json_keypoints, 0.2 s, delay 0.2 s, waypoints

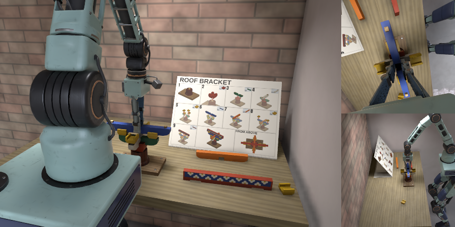R 429 28 165, 0 1 -100, -100 1 0, 20. Base. Camera -363 -284 524, 91 22 -35, 24 -97 0
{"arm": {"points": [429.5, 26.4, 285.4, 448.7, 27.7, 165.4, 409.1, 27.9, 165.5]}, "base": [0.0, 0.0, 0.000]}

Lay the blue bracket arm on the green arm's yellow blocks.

{"arm": {"points": [429.9, 27.4, 276.0, 444.8, 27.9, 155.9, 413.2, 28.0, 156.1]}, "base": [-0.2, -0.1, 0.000]}
